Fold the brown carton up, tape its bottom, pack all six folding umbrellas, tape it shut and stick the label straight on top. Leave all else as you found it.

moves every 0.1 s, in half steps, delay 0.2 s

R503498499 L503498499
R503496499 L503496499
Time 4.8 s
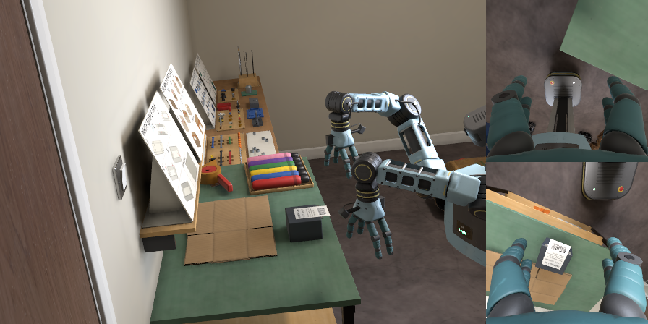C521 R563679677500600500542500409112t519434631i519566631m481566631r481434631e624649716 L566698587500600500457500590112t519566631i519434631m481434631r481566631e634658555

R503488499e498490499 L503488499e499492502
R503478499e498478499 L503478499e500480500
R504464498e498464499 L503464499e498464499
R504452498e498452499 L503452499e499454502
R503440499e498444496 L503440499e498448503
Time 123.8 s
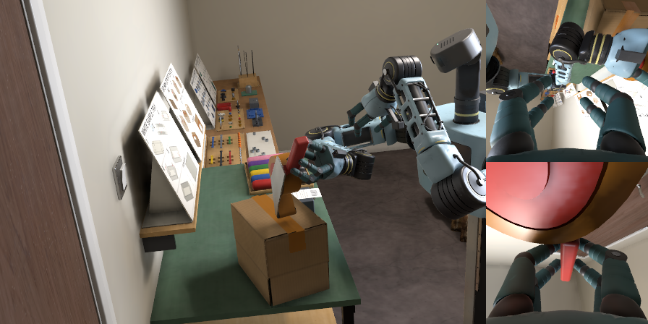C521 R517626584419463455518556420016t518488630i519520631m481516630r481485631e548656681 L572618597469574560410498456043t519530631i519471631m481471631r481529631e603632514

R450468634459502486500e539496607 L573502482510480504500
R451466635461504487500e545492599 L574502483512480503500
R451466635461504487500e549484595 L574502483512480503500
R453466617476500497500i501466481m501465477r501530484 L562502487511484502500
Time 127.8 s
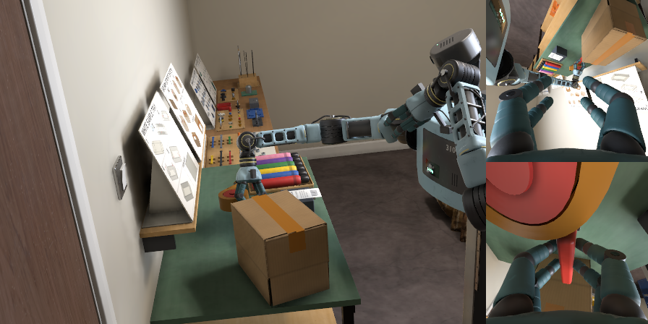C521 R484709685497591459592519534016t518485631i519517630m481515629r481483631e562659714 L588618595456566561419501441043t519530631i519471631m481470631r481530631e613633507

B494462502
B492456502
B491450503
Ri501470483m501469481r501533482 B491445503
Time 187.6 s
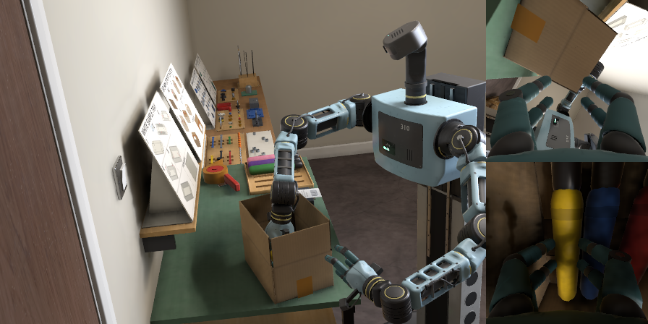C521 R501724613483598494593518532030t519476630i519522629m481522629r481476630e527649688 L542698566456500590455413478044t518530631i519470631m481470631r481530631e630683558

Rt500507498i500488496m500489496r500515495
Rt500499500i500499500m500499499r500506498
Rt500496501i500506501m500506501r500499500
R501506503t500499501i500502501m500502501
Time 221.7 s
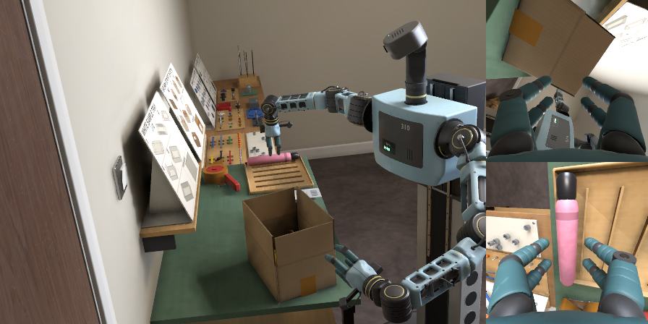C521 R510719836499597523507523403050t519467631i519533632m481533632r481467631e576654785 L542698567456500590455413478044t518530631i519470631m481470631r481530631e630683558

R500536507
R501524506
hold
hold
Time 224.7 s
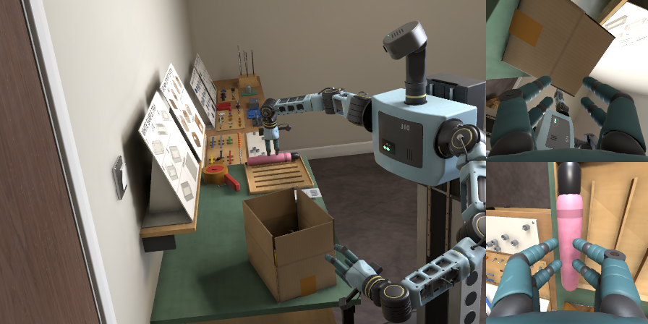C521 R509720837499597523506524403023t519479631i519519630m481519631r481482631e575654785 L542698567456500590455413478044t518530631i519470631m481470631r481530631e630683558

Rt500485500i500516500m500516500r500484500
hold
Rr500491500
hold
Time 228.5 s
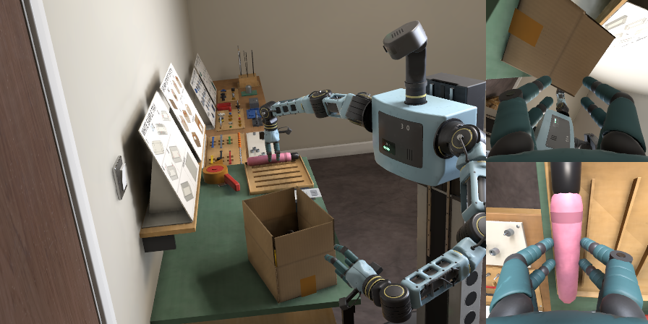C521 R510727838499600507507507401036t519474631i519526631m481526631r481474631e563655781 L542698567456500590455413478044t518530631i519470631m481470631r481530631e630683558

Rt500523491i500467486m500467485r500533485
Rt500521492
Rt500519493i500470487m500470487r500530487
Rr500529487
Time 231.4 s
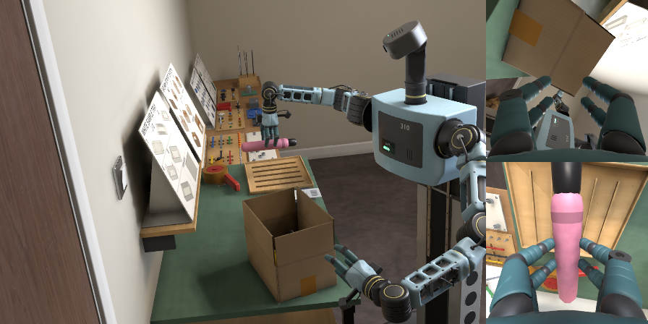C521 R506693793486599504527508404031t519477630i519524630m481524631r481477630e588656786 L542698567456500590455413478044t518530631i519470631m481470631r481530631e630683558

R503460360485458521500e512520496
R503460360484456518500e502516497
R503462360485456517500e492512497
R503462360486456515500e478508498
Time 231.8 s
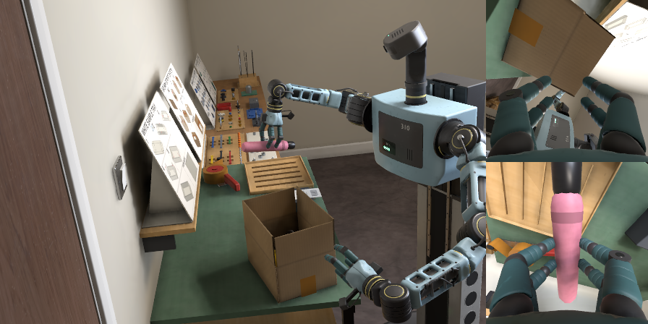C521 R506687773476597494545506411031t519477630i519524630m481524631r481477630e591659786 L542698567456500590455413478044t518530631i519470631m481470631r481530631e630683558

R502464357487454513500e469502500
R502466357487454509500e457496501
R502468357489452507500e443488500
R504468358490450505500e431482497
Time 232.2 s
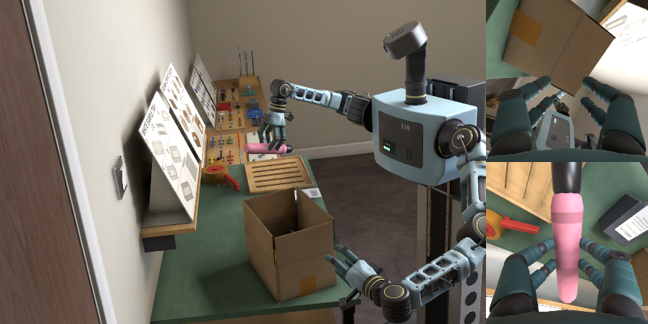C521 R506681746472594480568505427031t519477630i519524630m481524631r481477630e587659786 L542698567456500590455413478044t518530631i519470631m481470631r481530631e630683558

R504468358491450504500e423474494
R502470357492448502500e412464490
R502470357494448499500e400454482
R503472356496448495500
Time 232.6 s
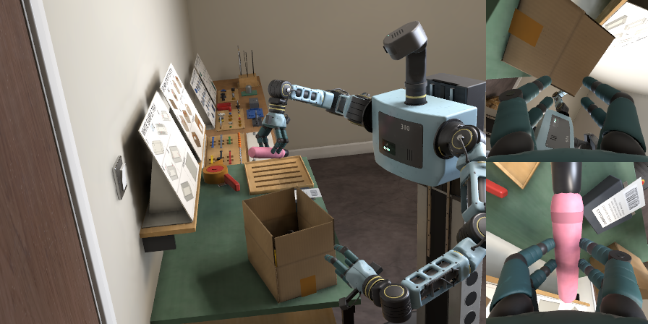C521 R506677726476593471584504445031t519477630i519524630m481524631r481477630e575656785 L542698566456500590455413478044t518530631i519470631m481470631r481530631e630683558

R503472356500450493500
R503474356503450492500
R504474354504452493500e380430425
R504476354505456492500e384426411
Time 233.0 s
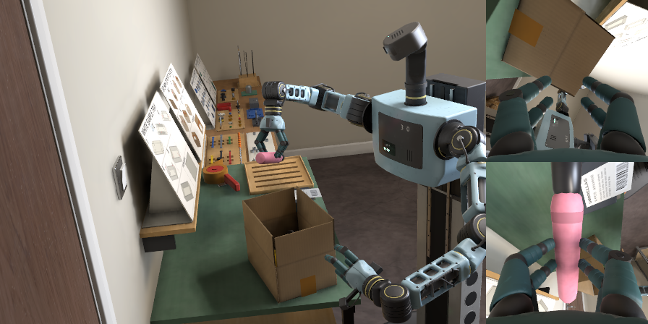C521 R506673703489593466596501471031t519477630i519524630m481524631r481477630e556646779 L542698566456500590455413478044t518530631i519470631m481470631r481530631e630684558

R504478354505460492500
R504480354505464492500
R504480354507466493500
R505482352507470493500
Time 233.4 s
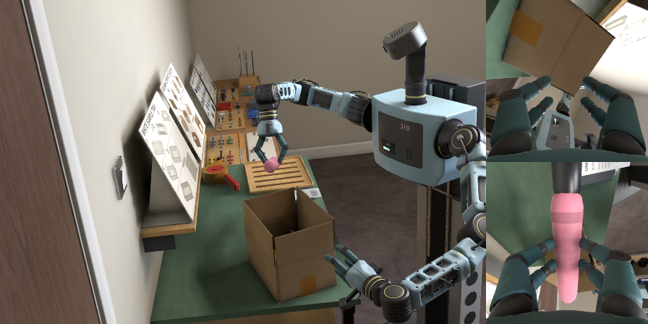C521 R506670679502595469600496495031t519477630i519524630m481524631r481477630e538635763 L542698566456500590455413478044t518530631i519470631m481470631r481530631e630683558

R506484351507474493500
R508486352507478493500
R510490353506482494500
R510494353507482500500e478474340
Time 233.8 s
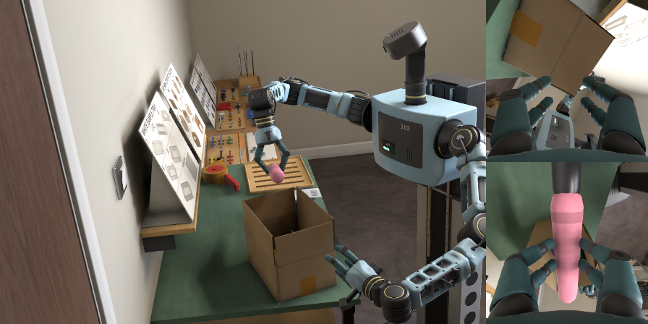C521 R507667652513596476599490512031t519477630i519524630m481524631r481477630e526628740 L542698566456500590455413478044t518530631i519470631m481470631r481530631e630683558

R511498354510482506500e493474333
R516506354519478519500
R519518361526474530500
R520550385525476535500
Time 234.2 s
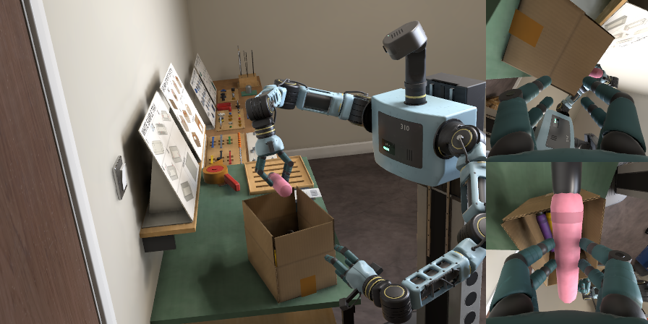C521 R508667632513598484597491520031t519477630i519524630m481524631r481477630e524623713 L542698566456500590455413478044t518530631i519470631m481470631r481530631e630683558

R519580417519480533500
R511610455511488524500
R502628482505494515500
R498638496499498509500
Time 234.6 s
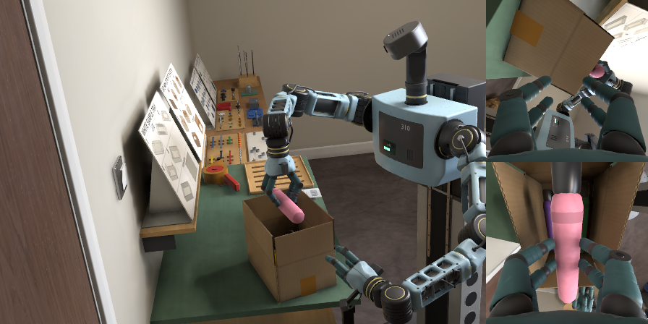C521 R511681615496600498595504532031t519477630i519524630m481524631r481477630e528625693 L542698566456500590455413478044t518530631i519470631m481470631r481530631e630683558

R497640501
R499630502
R501616503
R502592504
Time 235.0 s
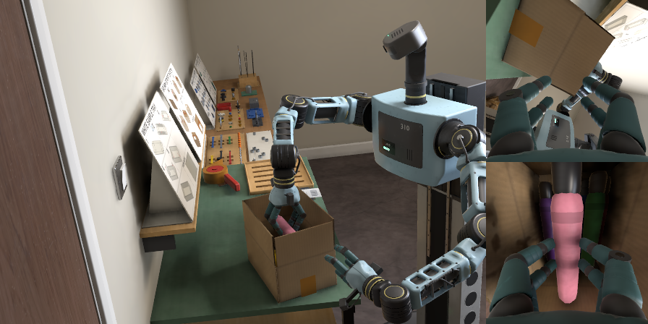C521 R510703615494600498594506533031t519477630i519524630m481524631r481477630e527634691 L542698566456500590455413478044t518530631i519470631m481470631r481530631e630683558

R502570504
R501542503
hold
hold
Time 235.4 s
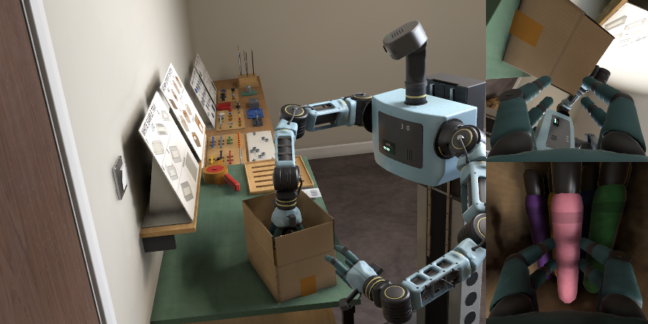C521 R510714615494600498594507533031t519477630i519524630m481524631r481477630e526641690 L542698566456500590455413478044t518530631i519470631m481470631r481530631e630683558

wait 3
R500498504
R499498506
R499498509
hold
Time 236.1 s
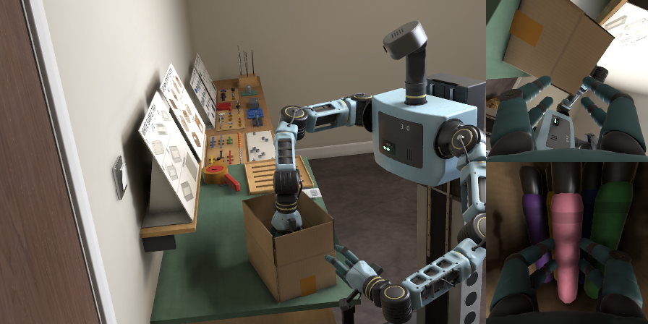C521 R510715615493600497594507533031t519477630i519524630m481524631r481477630e526641690 L542698566456500590455413478044t518530631i519470631m481470631r481530631e630683558

hold
hold
hold
R502498501t500510497i500482493m500481493r500517494 L501492503488508516500t501495500i500505500m500505500r500495500
Rt500502499i500497499m500497499r500503499 L500486504476516535500
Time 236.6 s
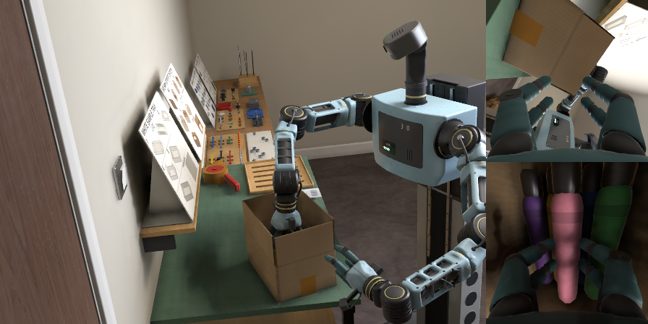C521 R510715615493600497594507532031t519477630i519524630m481524631r481477630e526641690 L542698566456500590455413478044t518530631i519470631m481470631r481530631e630683558

R501488503t500498500i500502500m500502500r500498500 L497480505468522548500i500505500m500505500r500495500
R502476504t500497500i500504500m500504500r500497500 L496478507464526553500t500496500i500505500m500505500r500495500
R504456505t500492500i500507500m500508500r500492500 L495476508462526554500t500496500i500506500m500505500r500495500
R507436504t500480501i500519501m500519501r500480501 L494476510462526554500t500496500i500505500m500505500r500495500
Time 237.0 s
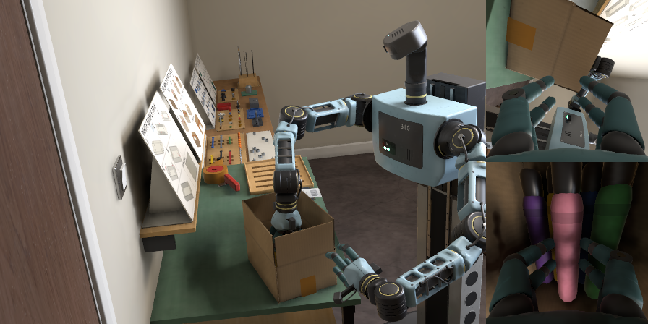C521 R510714615493600497594507532035t519475630i519526630m481526631r481475630e526640690 L542696566464505593474403495034t519525631i519475631m481475631r481525631e624681558

R505408503t500473501i500529501m500529501r500470501 L494476510462526554500t500496500i500505500m500505500r500495500
R505384503501500498500t500468501i500530501m500529501r500470501e508446503 L491476511463526552500t500496500i500505500m500505500r500495500
R504370505502500497500m500522500r500478500e512442500 L492476514462526554500t500496500i500505500m500505500r500495500
R504364505502498497500t500488499i500514499m500514499r500485499e515442498 L490476515463524552500t500496500i500505500m500505500r500495500
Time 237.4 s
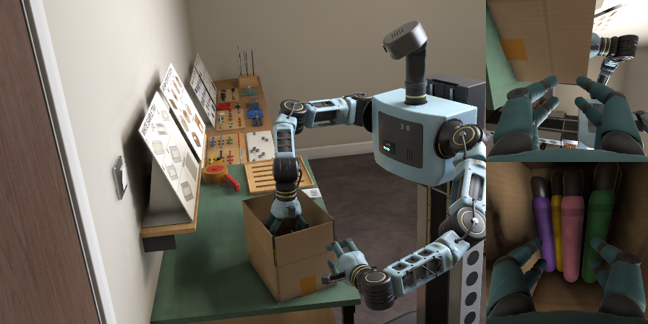C521 R510699615494600497594507532098t519441632i519556632m481556633r481445632e526634692 L540692567477518596510403521021t519519631i519482631m481482631r481518631e617677558

R507362504504490498500t500496499 L490478515463524555500t500496500i500505500m500505500r500495500
R510364504504474500500i500504499 L490480515463526555500t500496500i500505500m500505500r500495500
R506376513507446504500 L489484517462526554500t500496500i500505500m500505500r500495500
R497396527508420510500 L490484520463526552500t500496500i500505500m500505500r500495500
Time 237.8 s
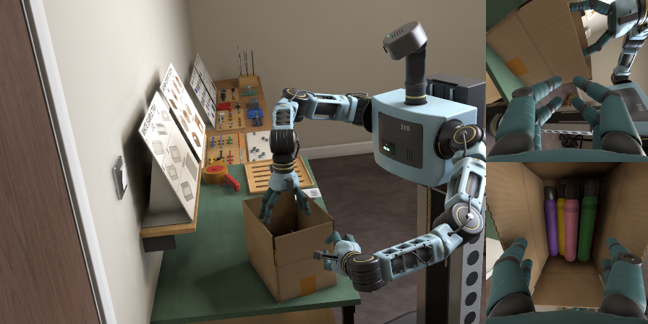C521 R511679616495600498593506537112t519434631i519565631m481565632r481434631e529624692 L539690569482530594538414535012t519515631i519487631m481487631r481513631e615674558

R482424548510402514500 L490488520463524552500t500496500i500505500m500505500r500495500
R466454566509394515500 L489488521464524553500t500496500i500505500m500505500r500495500e504488493
R453488579511392516500 L489492521463524555500t500496500i500505500m500505500r500495500
R443518584511392516500 L490496524462526554500t500496500
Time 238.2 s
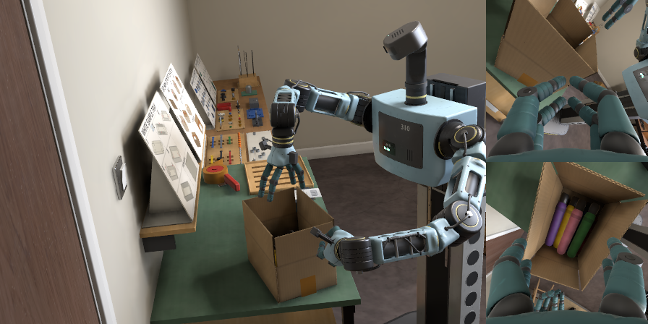C521 R509665621489599499563508577112t519434631i519566631m481566632r481433631e529619697 L537688572484544588567439543001t519510631i519492631m481492631r481508631e614672557

R439550582511392516500 L492500524462526554500t500496501
R440576573512392515500 L492504524463526552500t500497499i500506497m500507497r500493497
R447600554512394515500 L491508525464526553500t500495498i500509496m500509496r500491496
R460608534510402514500 L494512525467524550500t500496498i500507497m500507497r500493497
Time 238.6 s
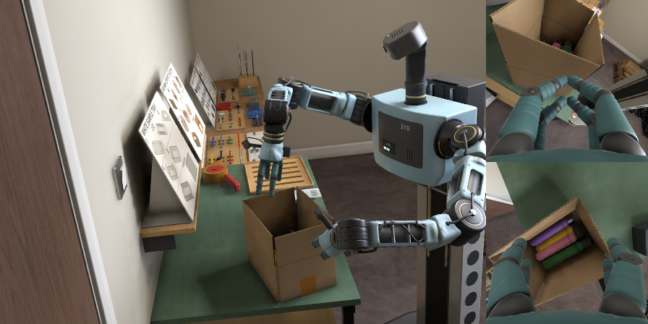C521 R498672635481598495498505600112t519434631i519566631m481566632r481433631e524622712 L535688576480559578589477540000t519507632i519494632m481494632r481506632e617672556

R476584516505430510500e489538526 L497510517475518536500m500507497r500493497
R490546508503462507500e495516511
hold
Lt500497498
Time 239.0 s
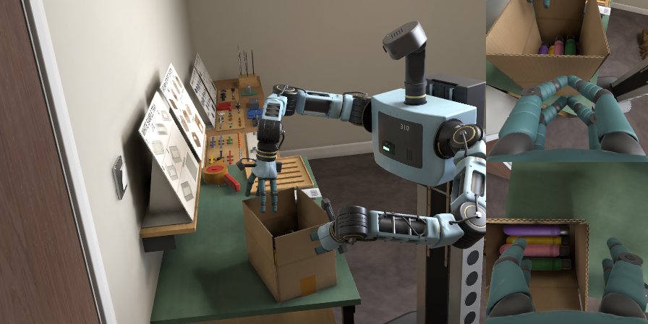C521 R493685638478597491461500592112t519434631i519566631m481566632r481433631e522629718 L534690578475565572594499533000t519507631i519495632m481494632r481506632e620674555

hold
Li500506497m500506497r500494497
hold
hold
R503498499 Lt500497499i500505498
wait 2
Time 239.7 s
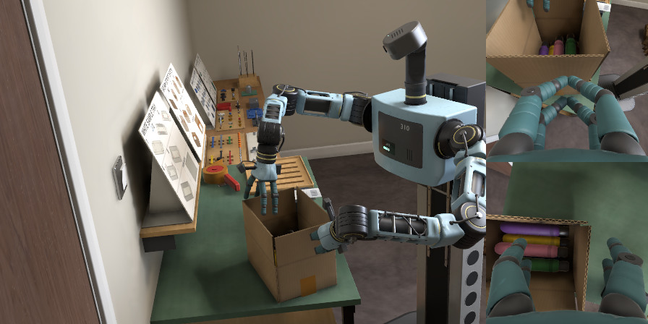C521 R493685638478597491461500592112t519434631i519566631m481566632r481433631e522629718 L534690578475564572594499533000t519507631i519495631m481494631r481506631e620674555

Lm500505498
Lt500498499r500495498
Li500504498
Lm500505497
R503500495 L499498509r500495497
R504500482500504500500 L494498517499500502500
R507500469500506500500 L489498526i500504498m500505498
R507500462500508500500 L484498530m500504498r500496498
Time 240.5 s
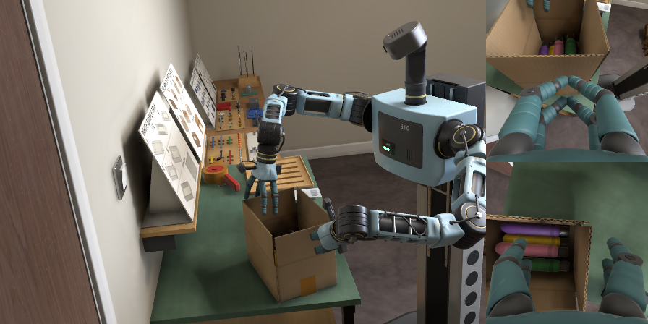C521 R493685637478597491461500592112t519434631i519566631m481566632r481433631e522629717 L534690578475564572594499533000t519508631i519495631m481494631r481506631e620674556

R508500468 L482498536
R506500480 L483496546
R505500484 L482498555
R511502474 L483504560
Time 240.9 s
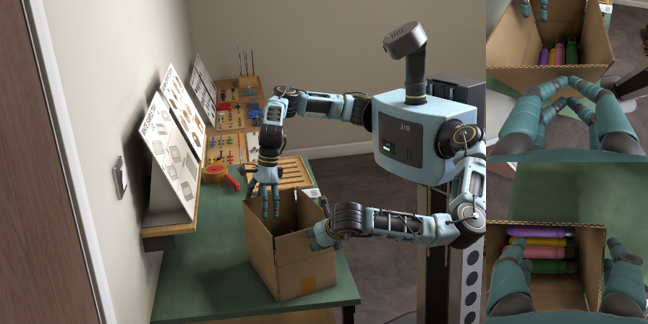C521 R494686632478597492465500593112t519434631i519566631m481566631r481433631e522629711 L531690583475565572595500533000t519508631i519495631m481494631r481506631e617674557

R512504470m500499500 L483512558t500494497i500509495m500510495r500490495
L483518553502500501500t500486493i500521488m500522488r500478488
R509504482m500497501 L487520546t500479487i500530478m500531478r500469478
R510508476m500495501 L490522539i500530479
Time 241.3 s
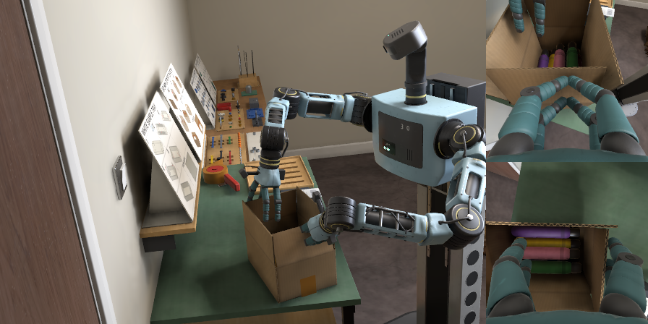C521 R496686627478597492465499594112t519434631i519566631m481569630r481433631e523629707 L527691592475564572594500533000t519507630i519496630m481494630r481505630e615676559

R515516465m500494502 L493524533m500531479r500469479
R517524458 L494526529t500480489
R517530458m500493503 L494528529
R513536464i500498501m500492503 L494532529
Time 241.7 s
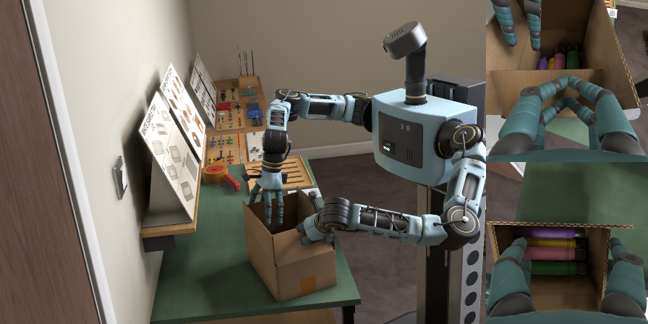C521 R497688623477597492465499594112t519434631i519567630m481570629r481433631e524630702 L526694597474564572594500533000t519506629i519496630m481495630r481505630e614678561

R512542470m500490504 L494530525i500530479m500532479r500469479
R509546475
R507550481m500489505 L499514509500500500500t499483490i500526482m500528482r500472482
R506552487m500490504 L500508504t499489495i500518490m500519489r500481489
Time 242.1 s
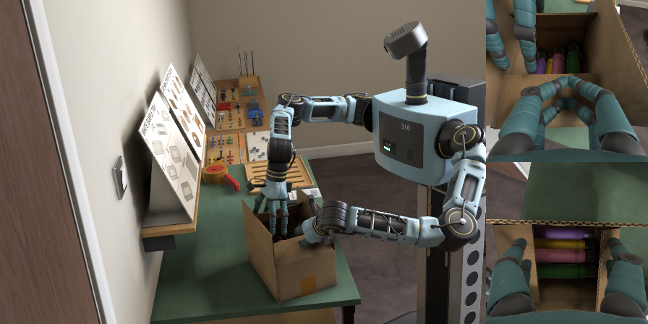C521 R500694617477597493465499594112t519434631i519566631m481568630r481433631e525633696 L525698600475564572594501533000t519506630i519496630m481495630r481505630e613680562

R503546492i500501500 L503484502492500497500t500496498i500508496m500509495r500490495
L507446500481500493500t500500499i500502499m500503498r500497498
R500516500 L512408496470500488500t500500499m500503498e472436480
Rr500501500 L514384492464500487500m500503498r500497498
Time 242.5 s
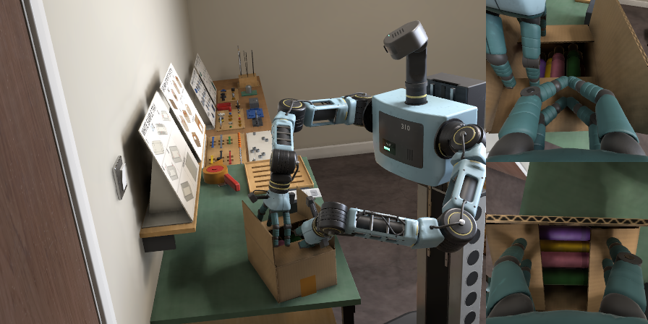C521 R500701614478597493465499594112t519434631i519566631m481565631r481433631e525637693 L525697601475567570595501533000t519508630i519495630m481494631r481506631e613679562

L520384494461500487500i500502498
Rm500494502 L529392499462500488500t500498500i500502499
L550416510469500490500t500502501i500497501m500498501r500502501
L578448525t500501501
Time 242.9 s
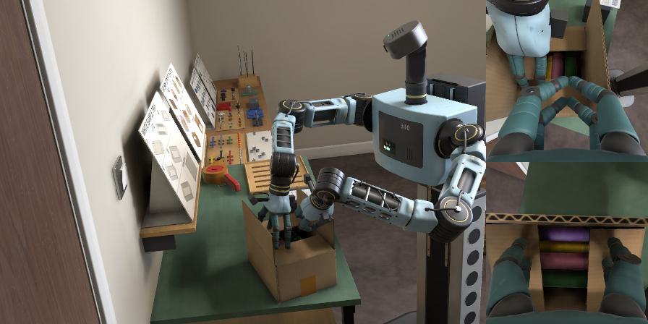C521 R500701615478597492465499594112t519434631i519567631m481565631r481434631e525637694 L528681599480580556595501533000t519508630i519495630m481494630r481507630e607666559

Rm500494502 L582478528t500500501i500498501r500501501
L558494520i500500501m500501500r500499500
Rm500495502 Lt500498500i500501500
Rr500501500 Lt500498499i500504498m500504498r500496498
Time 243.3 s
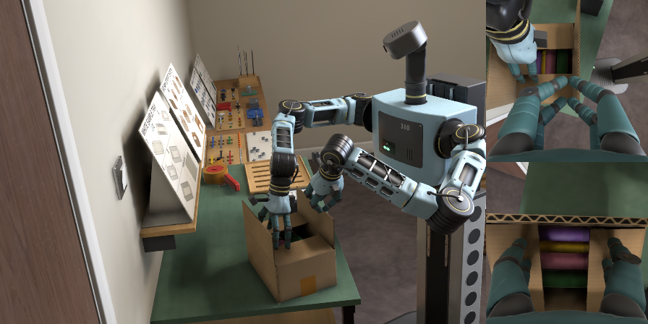C521 R500701615478597492465499594112t519434631i519567631m481565631r481434631e525637694 L539672602482587547594502533000t519509631i519493631m481492631r481508631e611664556

Lt500490494i500516491m500516491r500484491
L502500501t500483489i500526482m500527482r500473482
L502504501t500484491i500524484m500525484r500475484
Rm500495502 L501516506t500492495i500515491m500515491r500485491
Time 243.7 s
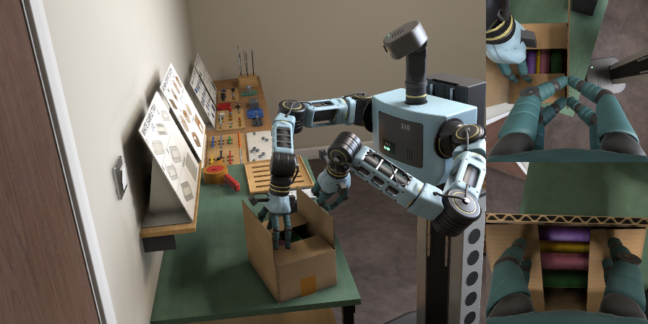C521 R500701614478597492465500594112t519434631i519567631m481566631r481434631e525637694 L540672603483587547594501533000t519507630i519495630m481495630r481506630e612664555

Rr500501501 L501530510t500499499i500505497m500505497r500495497
L501532510t500502501i500499500m500500499r500500499
L500528504
L496516500
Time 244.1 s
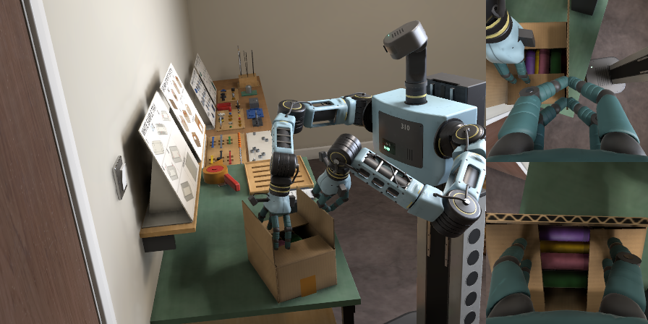C521 R500701614478597492465500594112t519434631i519567631m481566631r481434631e525637694 L541675604483586547595501533000t519508629i519496629m481494630r481506629e613666556

L492508497t500496498i500506497m500506497r500494497
L482504496t500488494i500517490m500518490r500482490
Rm500496501 L470504491t500482489i500527481m500527481r500473481
L457510485t500488493i500518488m500519488r500481488
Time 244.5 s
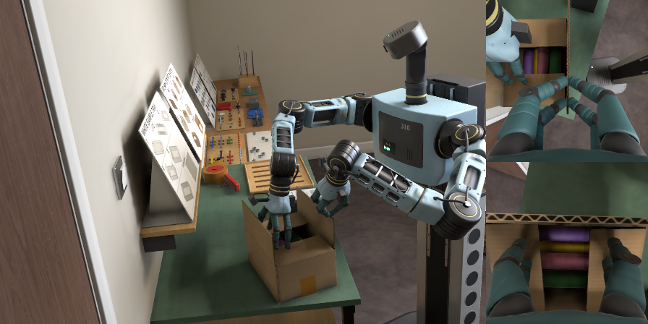C521 R500701614478597492465500594112t519434631i519567631m481566631r481434631e525637694 L540678604483586547595501533000t519508629i519495629m481494629r481506629e612667556

L448516482t500496498i500509495m500509495r500491495
L443526478t500503501i500499500m500499500r500501500
L441536477t500503501i500497501m500497501r500501501
L444548477
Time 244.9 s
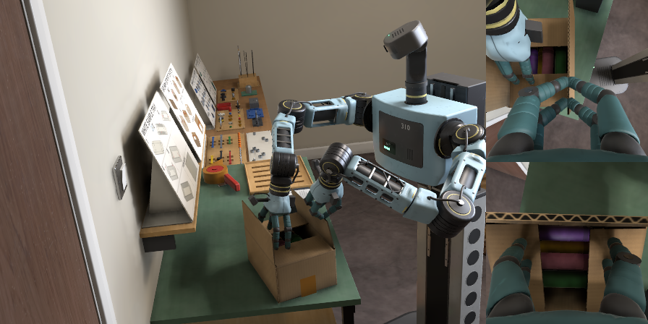C521 R500701615478597492465500594112t519434631i519567631m481565631r481434631e525637694 L533679601483586548595500532000t519507629i519496628m481495628r481507628e608666559

R499498502m500497501 L449556480t500499500i500502499m500503499r500497500
R496466514 L460558485499500502500t500497499i500504498m500504498r500495498
R494432532 L470558488i500505498m500505498r500494498
R509416553m500501500 L478556491i500504499m500504499
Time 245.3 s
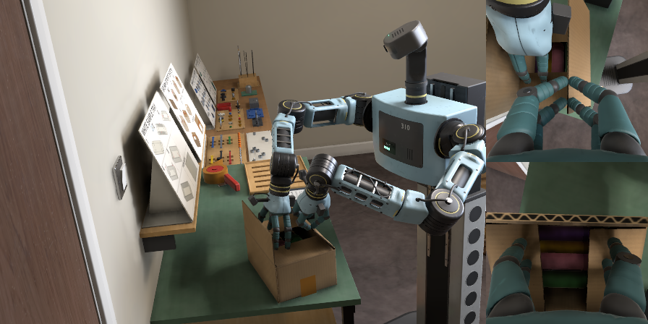C521 R500701615478597492465500594112t519434631i519567631m481565631r481434631e525636694 L524686598484586548595500532000t519509629i519494629m481493629r481508629e603666562

R533422568m500503499r500500499 L485554493t500500501i500501501m500501501r500498501
R561454576500500500500r500499500 L490548496r500498500
R579484578r500499500 L495540497t500499500m500501500
R580518569e494490562 L498526499t500495498i500506497m500507497r500494497
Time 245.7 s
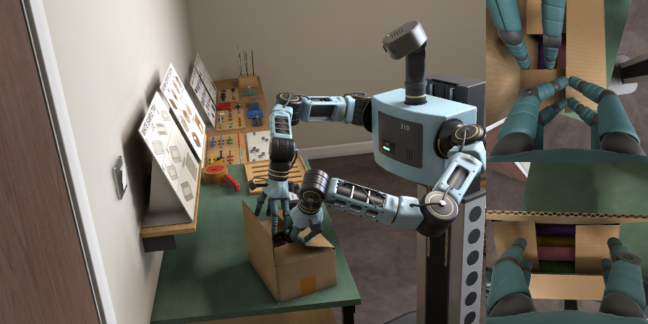C521 R504688624477597491464500593112t519434631i519567631m481565631r481434631e523630705 L520696596484586547595500532000t519509630i519495630m481493630r481507629e602669564

R569542555 Lt500493497i500510495m500510495r500490496
R546562536 Lt500495498i500506496m500507496r500493497
R523570519 L498498499t500499500i500501500m500501500r500499500
R509554508 L492466495t500500501i500500501
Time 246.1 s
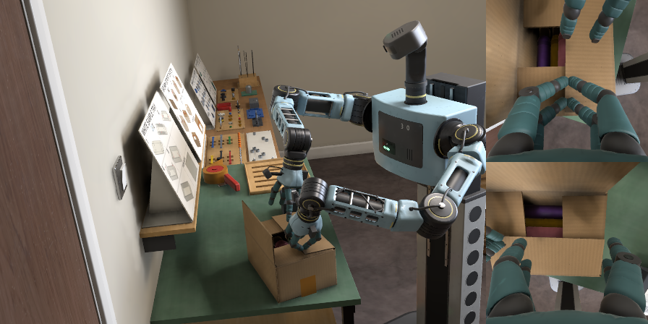C521 R514692633476597490464501593112t519434631i519567631m481566631r481434631e522629714 L520698596484587547595500532000t519508630i519496629m481494629r481506629e603670564

R503530502501498498500 L482428491t500501500i500501500m500501500r500499500e472456504
L475396491t500499499
L470386491t500492496i500512493m500512493r500487494
L462392488500500504500t500487493i500518489m500518489r500481489
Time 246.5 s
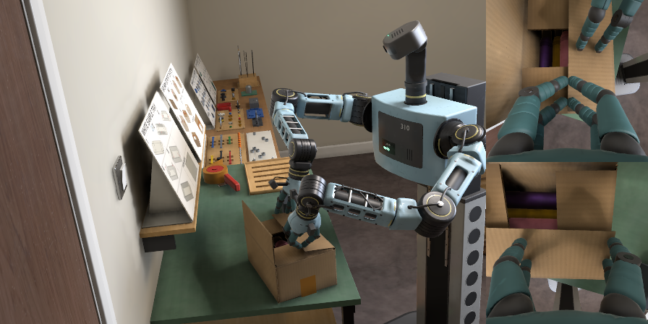C521 R516700634477597491464500593112t519434631i519567631m481567631r481434631e521632714 L517690595484587547595500532000t519509630i519495630m481493630r481507630e599665564

R501504503r500501500 L456408484496500510500t500490495i500514491m500515491r500485491
L448436482493500519500t500498499i500504498m500504498r500495498
Rm500499501 L443462478488500530500t500501501i500499500m500499500r500501500
Rr500501500 L437486477487500536500t500502501
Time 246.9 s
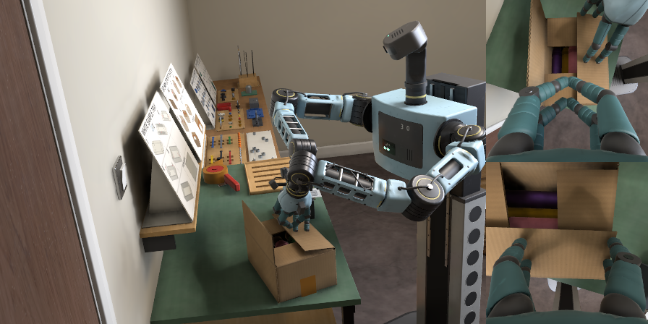C521 R516700634478597491464500593112t519434631i519567631m481567631r481433631e521632714 L510674592480586546595505532000t519507629i519496629m481494629r481506629e592654568

L435498476487500539500
L452502482491498530500t500497498i500505497m500506497r500495497
L473502490494498517500t500488494i500517490m500517490r500483490
Rm500498501r500502501 Lt500482489i500525482m500526482r500475482
